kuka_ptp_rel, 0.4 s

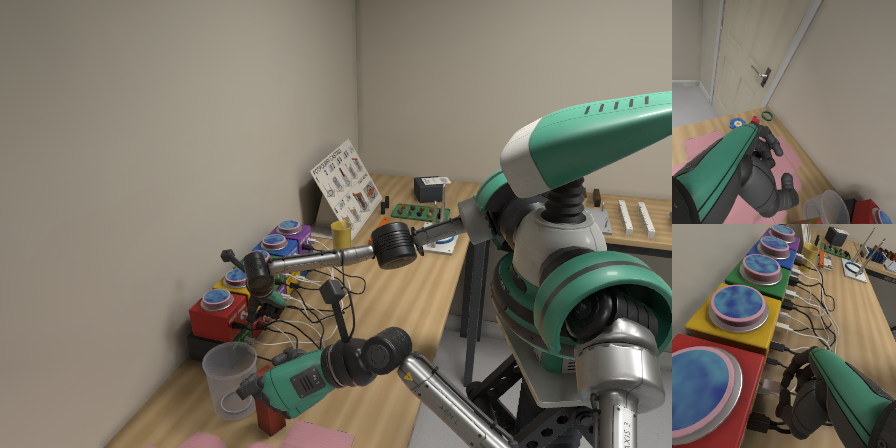R joints 67 7 -43 39 15 -102 145, 645 -235 103, 39 5 -92, -51 -82 -26, 0, tips 16 38 106, 20 53 107, 7 45 63, -10 43 56, -22 42 50. L joints 34 64 -16 121 54 -60 107, 544 235 353, 50 -73 -47, -76 -63 18, 15, tips 17 -26 106, 17 -68 107, 6 -44 74, -10 -40 66, -21 -39 60. Torso joints 345. Base. Camera 415 858 895, 1 -90 -43, -100 1 -4

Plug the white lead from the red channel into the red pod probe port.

R: PTP_REL {A1 4.63, A2 -3.91, A3 -0.08, A4 -11.77, A5 -0.30, A6 5.33, A7 -1.97}
L: PTP_REL {A1 0.67, A2 -0.61, A3 -0.62, A4 -0.47, A5 -0.30, A6 -0.30, A7 -0.22}
L: GRIP(14.7)
SET_base({forward -0.4, left 0.1, turn_left -0.01})
